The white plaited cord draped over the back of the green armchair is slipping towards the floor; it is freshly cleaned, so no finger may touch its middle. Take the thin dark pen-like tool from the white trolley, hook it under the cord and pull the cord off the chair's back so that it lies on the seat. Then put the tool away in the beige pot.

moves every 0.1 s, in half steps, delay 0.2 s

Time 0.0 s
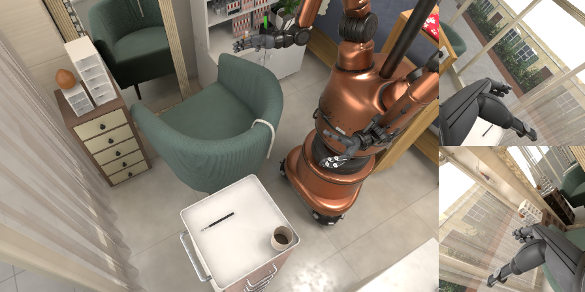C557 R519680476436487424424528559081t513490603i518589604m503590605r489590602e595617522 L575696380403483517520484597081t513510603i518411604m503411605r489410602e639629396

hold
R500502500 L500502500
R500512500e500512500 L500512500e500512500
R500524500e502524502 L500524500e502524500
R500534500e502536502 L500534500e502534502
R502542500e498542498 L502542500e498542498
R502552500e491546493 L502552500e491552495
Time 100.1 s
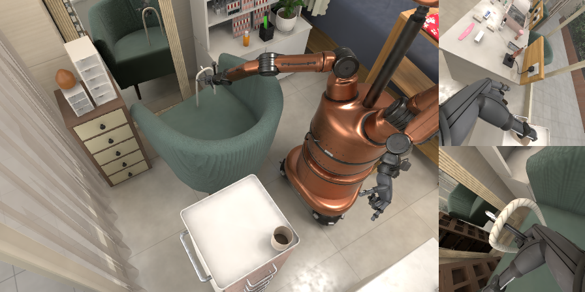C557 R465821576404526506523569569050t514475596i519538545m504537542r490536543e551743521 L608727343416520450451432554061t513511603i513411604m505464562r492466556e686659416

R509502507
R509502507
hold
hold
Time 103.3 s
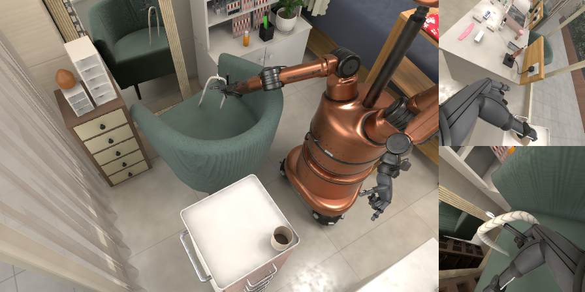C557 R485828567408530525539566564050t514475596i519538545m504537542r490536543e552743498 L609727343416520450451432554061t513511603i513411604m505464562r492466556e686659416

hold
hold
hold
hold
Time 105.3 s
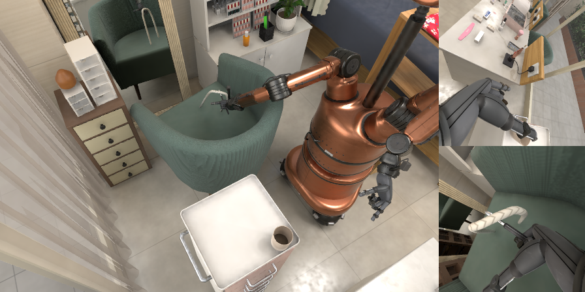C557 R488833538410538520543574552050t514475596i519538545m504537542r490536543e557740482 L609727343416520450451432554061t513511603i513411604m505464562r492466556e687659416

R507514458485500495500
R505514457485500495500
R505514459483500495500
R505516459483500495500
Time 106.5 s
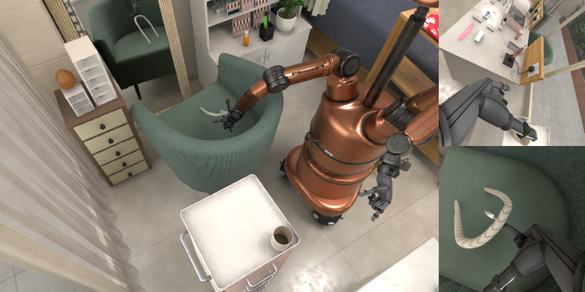C557 R492846510416554502553582521050t514475596i519538545m504537542r490536543e553734491 L609727343416520450451432554061t513511603i513411604m505464562r492466556e687659416

R506530466481500493500
R504530467481500493500
R505532469481500493500
R505534471481498493500
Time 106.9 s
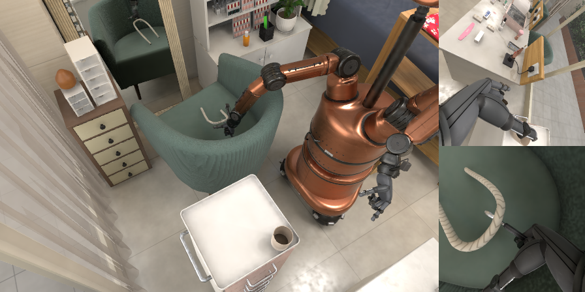C557 R493852502419558495557581509050t514474596i519538545m504537542r490536543e552738497 L609727343416520450451432554061t513511603i513411604m505464562r492466556e687659416

R505534473479498496500
R506536475479500496500
R504538477479500494500
R504538477479500494500
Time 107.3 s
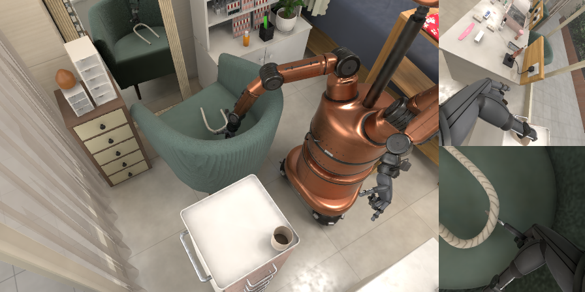C557 R494859497421560486560580498050t514474596i519538545m504537542r490536543e551743502 L609727343416520450451432554061t513511603i513411604m505464562r492466556e687659416

R504536479481500493500
R507532481483500495500
R506524479487500496500
R508518476489500498500
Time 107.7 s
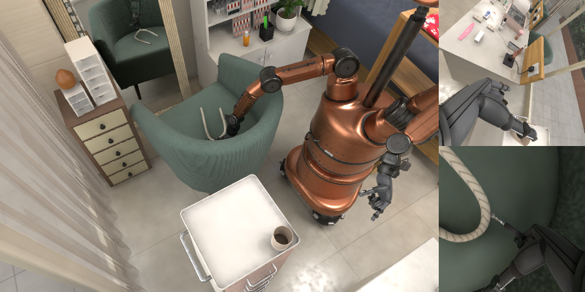C557 R495868491424561477564575486050t514474596i519538545m504537542r490536543e553755508 L609727343416520450451432554061t513511603i513411604m505464562r492466556e686659416

R508510476
R509502480
R507500483
R504500487
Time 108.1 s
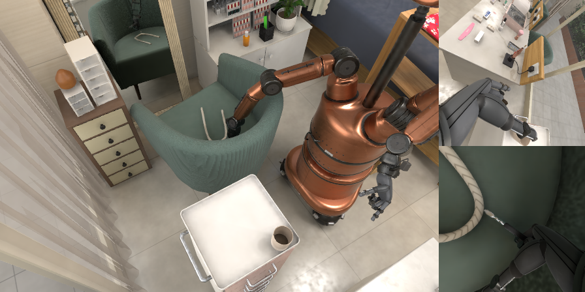C557 R497871486425560474565574482050t514474596i519538545m504537542r490536544e553758508 L609727343416520450451432554061t513511603i513411604m505464562r492466556e686659416

R503500493
hold
hold
R499488504
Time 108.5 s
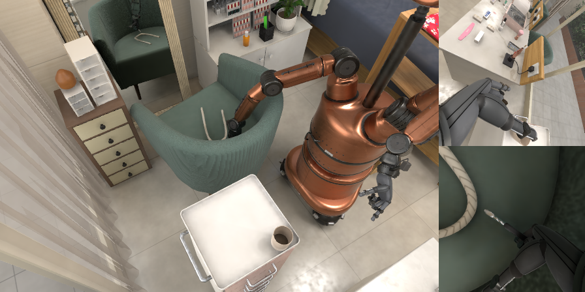C557 R497871485424560474565574482050t514474596i519538545m504537542r490536544e553758507 L609727343416520450451432554061t513511603i513411604m505464562r492466556e686659416

R498474511
R495450519
R494430525498500498500
R492410526496500499500
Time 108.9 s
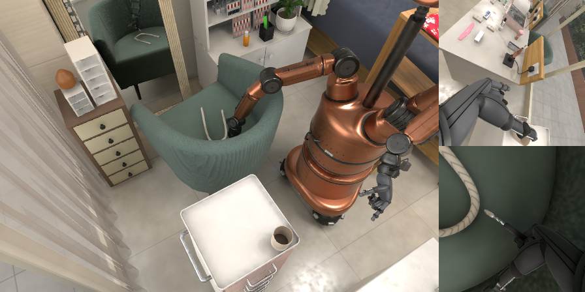C557 R497867486425560474565574482050t514474596i519538545m504537542r490536544e553755508 L609727343416520450451432554061t513511603i513411604m505464562r492466556e686659416

R491400520494500499500
R492394512490502500500e500406536
R492392503488502500500e508406533
R493392497487502498500e512412520
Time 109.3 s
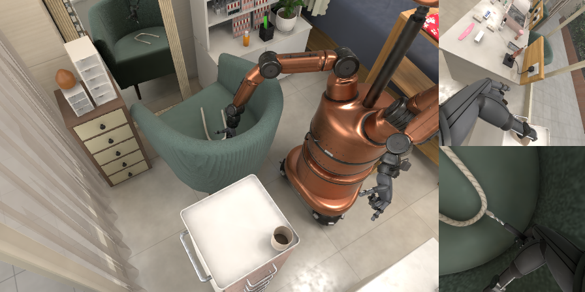C557 R495847490425560472565573479050t514474596i519538545m504537542r490536544e550737515 L609727343416520450451432554061t513511603i513411604m505464562r492466556e686659416

R495392485487500498500
R498396476488500500500
R498398468488502500500
R499402458486502498500
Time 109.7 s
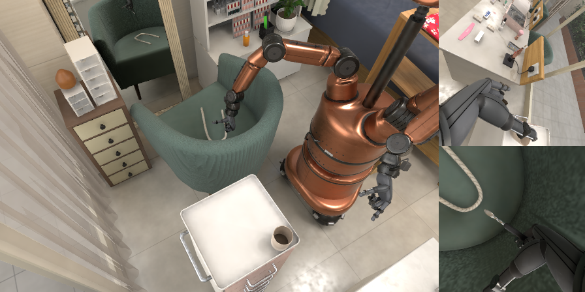C557 R494824489425557468565570472050t514474596i519538545m504537542r490536544e552717520 L609727343416520450451432554061t513511603i513411604m505464562r492466556e687659416

R500404451486500498500
R501406447486500500500
R502410443486502500500
R505414436486502498500
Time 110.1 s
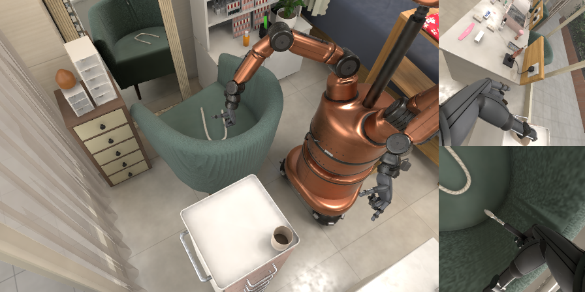C557 R494800478424553462565567464050t514474596i519538545m504537542r490536544e559699517 L608727343416520450451432554061t513511603i513411604m505464562r492466556e687659416

R506418432486500498500
R508420428486500500500
R509426423486502500500
R512430419486502498500
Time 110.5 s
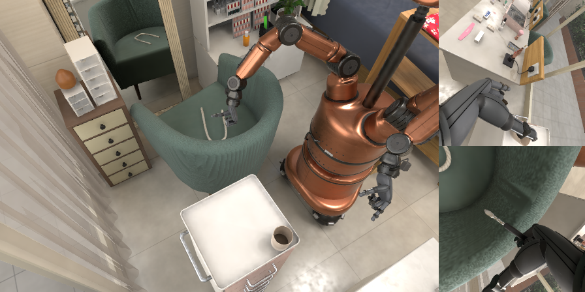C557 R495782463424549458565562456050t514474596i519538545m504537542r490536544e564690513 L609727343416520450451432554061t513511603i513411604m505464562r492466556e687659416

R514436414484502499500
R515442412484502501500
R517446410484502501500
R520452405484500501500
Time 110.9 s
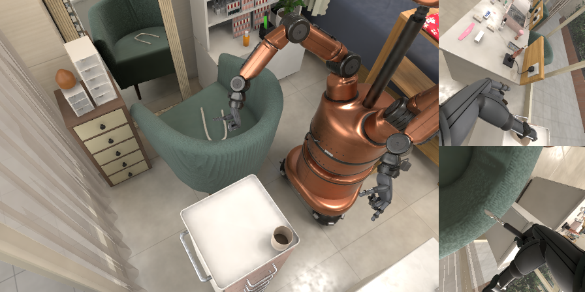C557 R498770447424545454565557449050t514474596i519538545m504537542r490536544e568686510 L609727343416520450451432554061t513511603i513411604m505464562r492466556e687659416

R522458403482500499500
R524464402482502499500
R526468402484502501500
R530472401484502501500
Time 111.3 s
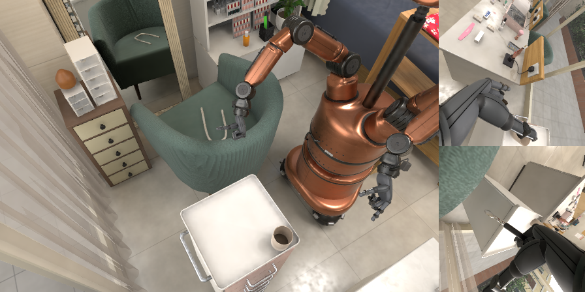C557 R503759424423539449564549441050t514474596i519538545m504537542r490536544e569685503 L609727343416520450451432554061t513511603i513411604m505464562r492466556e687659416

R531474399482502499500e488522478
R531478399484500499500e484530476
R533482401484500501500e481536473
R537486400484502501500e475546476
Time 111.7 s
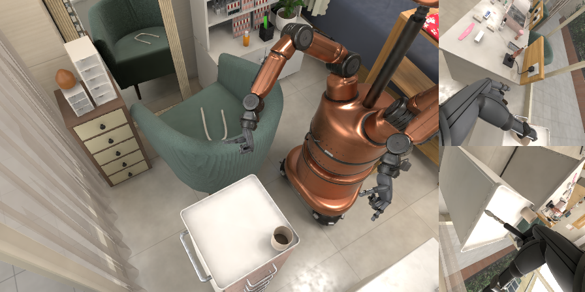C557 R509753402423533446564541435050t514474596i519538545m504537542r490536544e568689497 L609727343416520450451432554061t513511603i513411604m505464562r492466556e687659416

R539488400484502501500
R541490399484500501500
R542490401484500501500
R544488403484502499500
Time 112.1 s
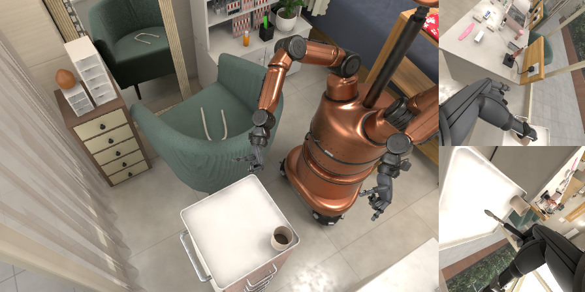C557 R518751380422526443563534430050t514474596i519538545m504537542r490536544e561702491 L609727343416520450451432554061t513511603i513411604m505464562r492466556e687659416

R546490405484502499500
R552492404486502500500
R554494403486500502500
R557498405486500500500
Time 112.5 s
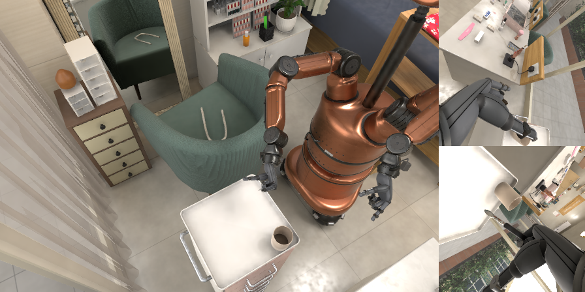C557 R528749360421521442562525426050t514474596i519538545m504537542r490536544e560720479 L608727343416520450451432554061t513511603i513411604m505464562r492466556e687659416

R557500407488500500500
R554502415492500501500
R550504424494500501500
R542506438
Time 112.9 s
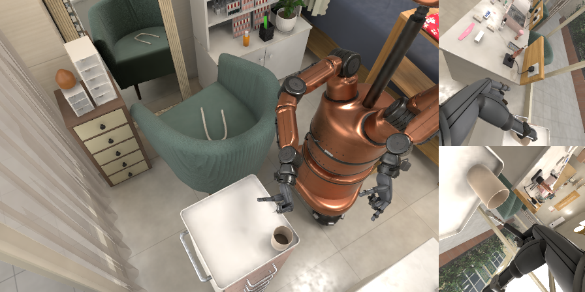C557 R538749342421516440562519424050t514474596i519538545m504537542r490536544e567728466 L608727343416520450451432554061t513511603i513411604m505464562r492466556e687659416

R532508452
R521504470
R513502481
hold
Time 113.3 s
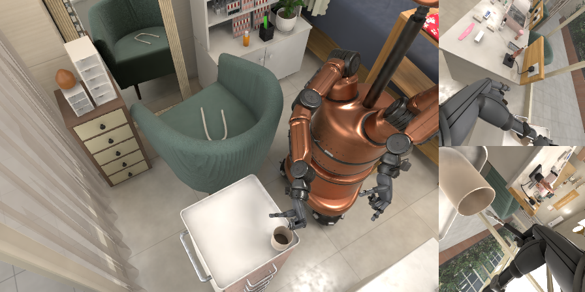C557 R546751330421515440562518423050t514474596i519538545m504537542r490536544e580731452 L609727343416520450451432554061t513511603i513411604m505464562r492466556e687659416

R502498498
hold
hold
hold
R500510502498502500500
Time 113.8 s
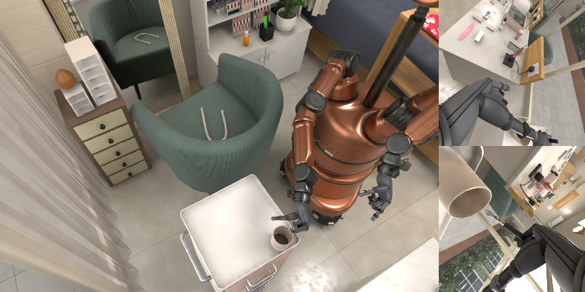C557 R547751328421515440562518423050t514474596i519538545m504537542r490536544e583731449 L609727343416520450451432554061t513511603i513411604m505464562r492466556e687659416

R499522504
R497538505500502498500
R493546507497502496500
R495552509
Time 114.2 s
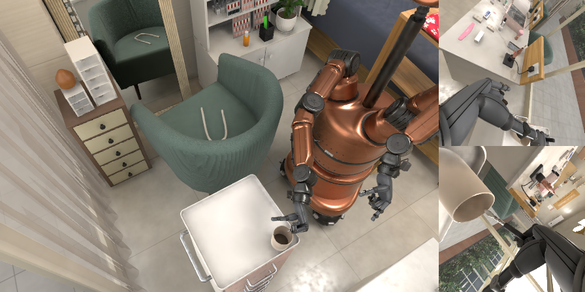C557 R546755329421515441561517423050t514474596i519538545m504537542r490536544e582735450 L609727343416520450451432554061t513511603i513411604m505464562r492466556e687659416

R493552509498502498500
R495546507
R495540505
R497530505500500498500
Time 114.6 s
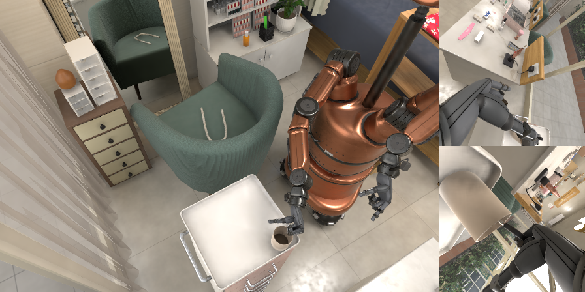C557 R545766331420515442560515422050t514474596i519538545m504537542r490536544e581745451 L609727343416520450451432554061t513511603i513411604m505464562r492466556e687659416

R499522504
R498514502
R500510502
R500504500
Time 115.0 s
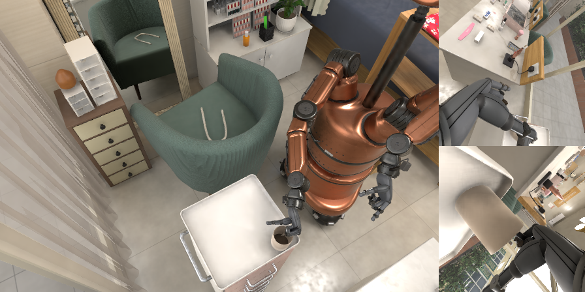C557 R545771331420516442560515421050t514474596i519538545m504537542r490536544e581748452 L609727343416520450451432554061t513511603i513411604m505464562r492466556e687659416

hold
hold
hold
Ri500496501m501497507r501498507
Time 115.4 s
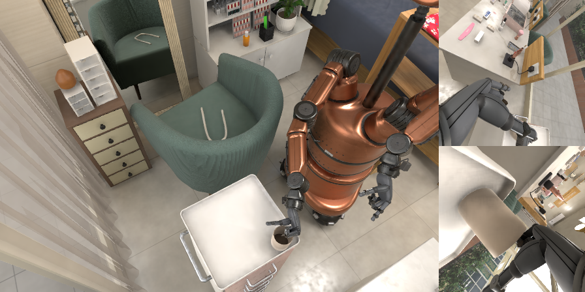C557 R545772331420516442560515421050t514474596i519538545m504537542r490536544e582749451 L609727343416520450451432554061t513511603i513411604m505464562r492466556e687659416

Ri500496502
Ri501497504m501498508r501499507
Ri501497505m500499509r501499507
Ri500497505m500499509r501499506
Ri498498506m500500509r500498505
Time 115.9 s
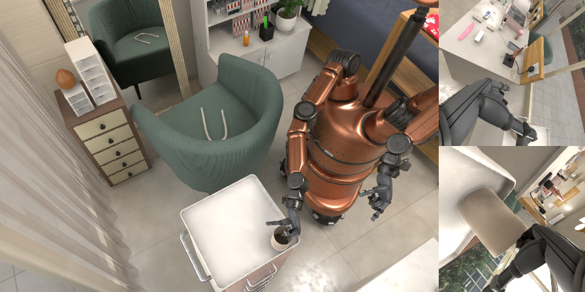C557 R544772331420516442560515421047t514474596i519534547m505534550r491534551e582749451 L609727343416520450451432554061t513511603i513411604m505464562r492466556e687659416

Ri498499507m500500508r500498504
Ri498499507m500499507r500497504
Ri499499506m500499506r500498504
Ri499499506m500498505r500498504
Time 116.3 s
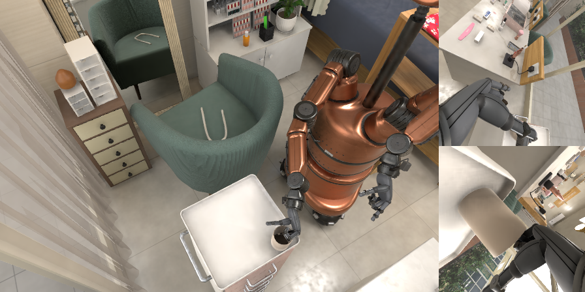C557 R544772331420516442560515421045t514474596i518531554m505533560r491532557e582749451 L609727343416520450451432554061t513511603i513411604m505464562r492466556e687659416

Ri500499505m500498505r500498504
Ri500498505m500498505r501498504
Ri500498504m500498505r501498504
R500496502i500498504m500499505r500498505
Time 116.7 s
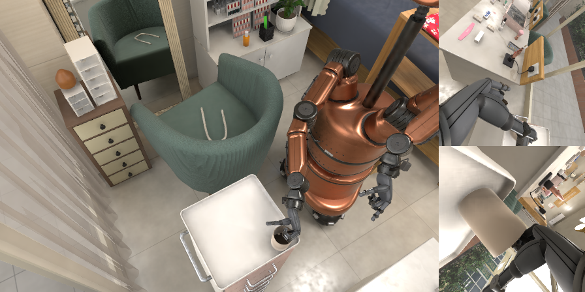C557 R544772331420516442560515421043t514474596i517529562m505530568r492529563e582749451 L609727343416520450451432554061t513511603i513411604m505464562r492466556e687659416

R500490502i500499505m500499505r500499505
R502482500i500499505m500499505r500499505
R504478497i500499505r500499505
R508474497i500499505
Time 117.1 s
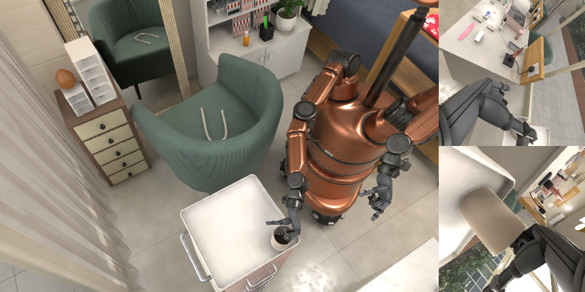C557 R544771332420516442560515421041t514474596i517527568m505529575r492527569e581748452 L609727343416520450451432554061t513511603i513411604m505464562r492466556e687659416

R510468498i500500505
R511462496i499500505
R513460496
R515458495i500500502e498466500
